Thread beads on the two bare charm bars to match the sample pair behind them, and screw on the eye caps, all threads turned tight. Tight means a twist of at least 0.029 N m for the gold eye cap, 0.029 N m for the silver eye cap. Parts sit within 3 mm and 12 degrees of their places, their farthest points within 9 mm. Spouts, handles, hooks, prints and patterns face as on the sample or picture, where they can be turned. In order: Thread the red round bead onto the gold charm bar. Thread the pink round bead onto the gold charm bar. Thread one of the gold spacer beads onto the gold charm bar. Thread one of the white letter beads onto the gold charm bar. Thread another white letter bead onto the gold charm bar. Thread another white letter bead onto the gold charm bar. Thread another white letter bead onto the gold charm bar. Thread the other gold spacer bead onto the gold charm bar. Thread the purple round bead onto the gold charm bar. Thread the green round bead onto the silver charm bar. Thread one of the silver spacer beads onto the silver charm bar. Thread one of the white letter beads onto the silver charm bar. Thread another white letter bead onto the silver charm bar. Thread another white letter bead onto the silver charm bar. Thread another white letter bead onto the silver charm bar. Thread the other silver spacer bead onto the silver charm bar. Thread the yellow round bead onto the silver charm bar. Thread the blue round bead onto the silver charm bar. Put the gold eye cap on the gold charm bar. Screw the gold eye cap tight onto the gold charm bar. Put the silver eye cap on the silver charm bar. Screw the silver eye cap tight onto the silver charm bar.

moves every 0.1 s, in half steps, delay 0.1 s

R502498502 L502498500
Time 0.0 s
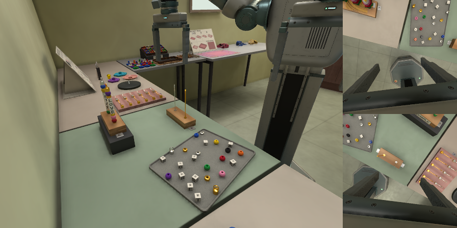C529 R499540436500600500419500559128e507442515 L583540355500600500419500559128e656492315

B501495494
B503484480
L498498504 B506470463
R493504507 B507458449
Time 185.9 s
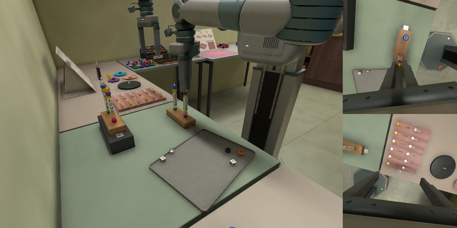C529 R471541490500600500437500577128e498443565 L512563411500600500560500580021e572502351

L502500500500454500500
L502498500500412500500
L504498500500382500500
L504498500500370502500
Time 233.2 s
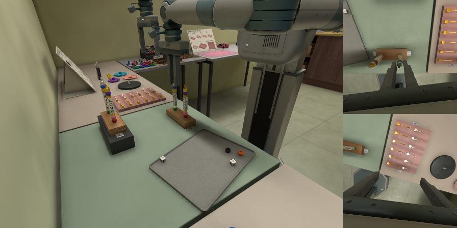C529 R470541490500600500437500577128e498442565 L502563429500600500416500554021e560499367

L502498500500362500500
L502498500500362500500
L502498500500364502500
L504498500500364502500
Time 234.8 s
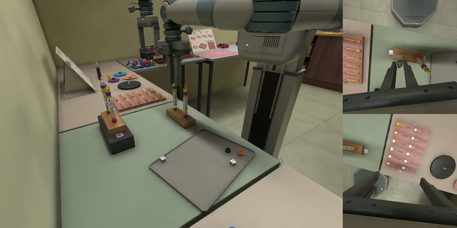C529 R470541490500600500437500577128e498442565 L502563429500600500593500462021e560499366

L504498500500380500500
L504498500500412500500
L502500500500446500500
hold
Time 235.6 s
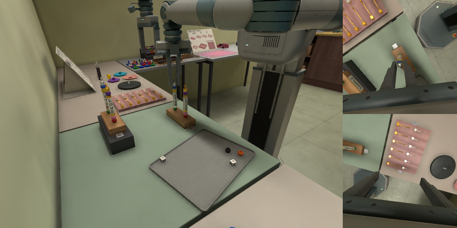C529 R470541490500600500437500577128e498442565 L502563429500600500599500514014e560499366

hold
hold
L504498500500524500500
L504498500500568500500
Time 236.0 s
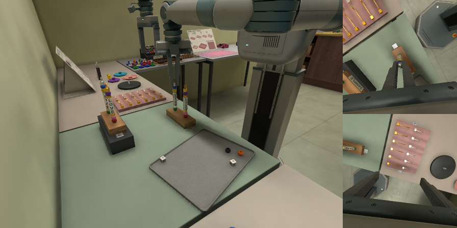C529 R470541490500600500437500577128e498442565 L502563429500600500600500506014e560499366

L504498500500608500500
L504498500500630500500
L504498500500636500500
L504498500500636500500
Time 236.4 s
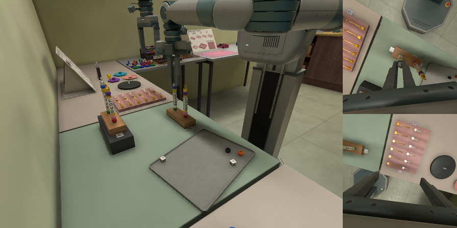C529 R470541490500600500437500577128e498442565 L502563429500600500583500444014e560499366

L504498500500636500500
L502498500500638500500
L502496500500638500500
L502496500500638500500
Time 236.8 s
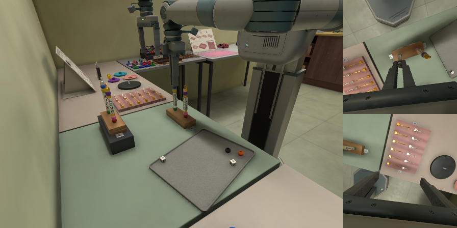C529 R470541490500600500437500577128e498442565 L502563429500600500514500401014e560499366

L504496500500636500500
L504496502500636500500
L504496502500638500500
L502496502500638500500
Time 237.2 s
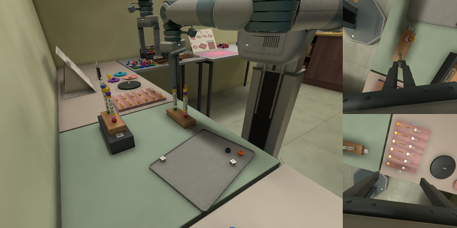C529 R470541490500600500437500577128e498442565 L502563429500600500429500429014e560499367

L504496502500638500500
L504496502502638500500
L504496502502638500500
L504496502502636500500
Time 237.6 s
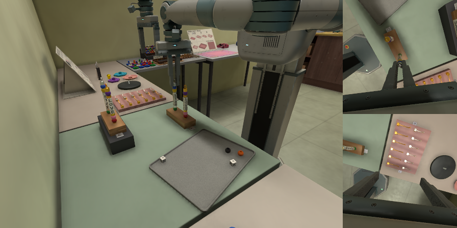C529 R470541490500600500437500577128e498442565 L502563429500600500400500504014e560499366

L504496502500636500500
L504496500500638500500
L504496500500638500500
L504496500500638500500
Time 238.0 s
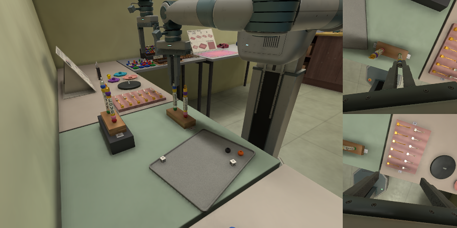C529 R470541490500600500437500577128e498442565 L502563429500600500435500576014e560499366

L504496500500638500500
L502498500500638502500
L502498500500614502500
L502498500500570500500
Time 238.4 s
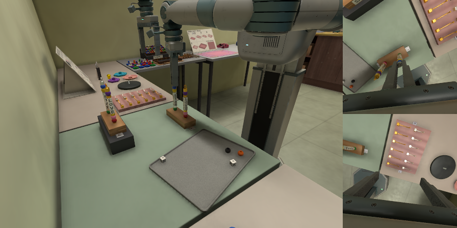C529 R470541490500600500437500577128e498442565 L502563429500600500505500600014e560499366

hold
hold
hold
hold
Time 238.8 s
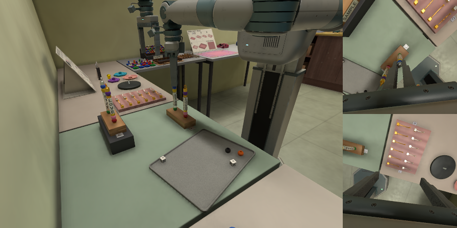C529 R470541490500600500437500577128e498442565 L502563429500600500512500599014e560499367

L502498500500500502512
hold
hold
L504498500
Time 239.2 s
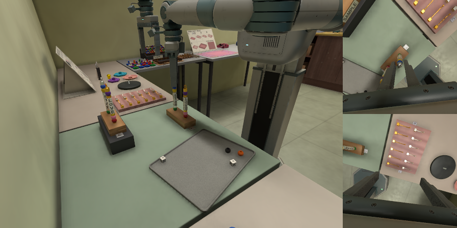C529 R470541490500600500437500577128e498442565 L502563429500600500512500599026e560499366

L504486500
L504464500
L504434500500500500540
L502408500500500500540
L504392496500500500540
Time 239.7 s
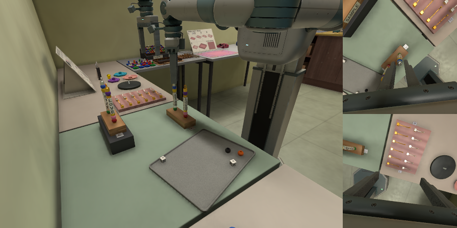C529 R470541490500600500437500577128e498442565 L502556429500600500512500599043e560494366

L507384489500500500512
L512392479
L513408468
L513430466e519448488
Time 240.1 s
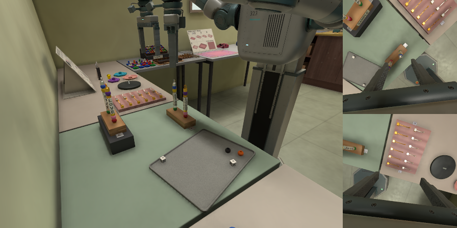C529 R470541490500600500437500577128e498442565 L502537426499600500512500599070e562483366

L511450471e519450490
L510470481e513462495
L507484491
hold
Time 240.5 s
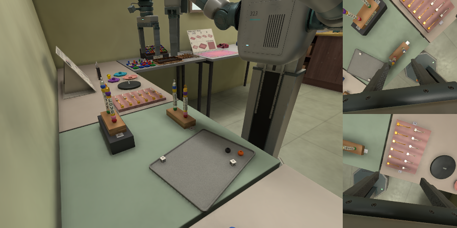C529 R470541490500600500437500577128e498442565 L504529422500600500512500599070e565475364

hold
hold
hold
hold
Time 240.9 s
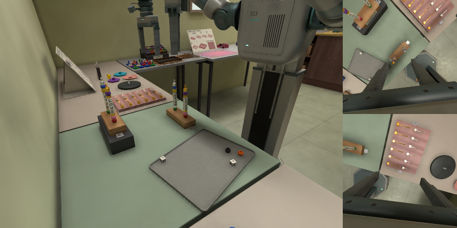C529 R470541490500600500437500577128e498442565 L504529422500600500512500599070e565475364

hold
hold
hold
hold
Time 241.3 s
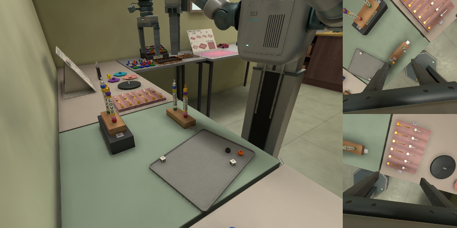C529 R470541490500600500437500577128e498442565 L504529422500600500512500599070e565475364

hold
hold
hold
hold
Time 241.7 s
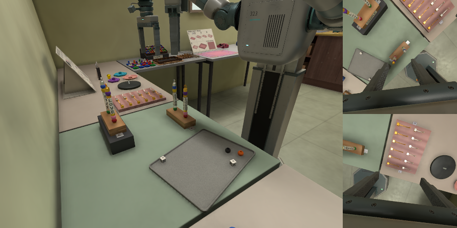C529 R470541490500600500437500577128e498442565 L504529422500600500512500599070e565475364

done
